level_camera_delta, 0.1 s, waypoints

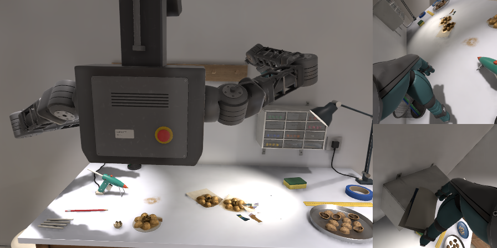R 423 190 1337, 0 100 1, 96 -1 29, 96, tips 15 -10 124, 21 104 125, 4 100 125, -12 97 121. L -333 506 1280, -4 100 1, -100 -4 0, 96, tips 15 11 123, 21 -104 125, 4 -105 125, -12 -105 122. Base. Camera 1395, 0 25 97, 100 -2 0

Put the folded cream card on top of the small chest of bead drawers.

R548499523501497500497t500502501i500498500m500500501r500500500 L500500500500500501499t500499500i500499500m500499500r500500500 B500500500
